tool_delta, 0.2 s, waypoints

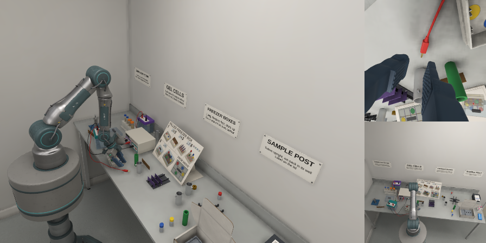R -325 984 1258, 44 89 8, 16 -17 97, 26. Base. Camera 1920, 4 45 89, 100 -8 0

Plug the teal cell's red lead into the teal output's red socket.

R506497518499499499500 B500500500
